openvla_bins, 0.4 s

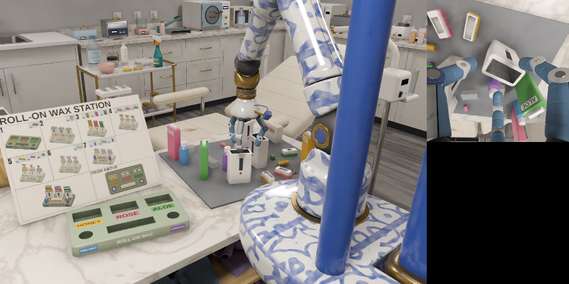R 96 3 1212, -1 92 39, -99 6 -16, 68, tips 0 -42 147, 36 21 147, -36 21 147. Base. Camera 622, 1 -92 -39

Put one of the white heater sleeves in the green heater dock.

128 130 128 128 128 128 124 128 128 128 128 128 128 128 128 128 128 128 128
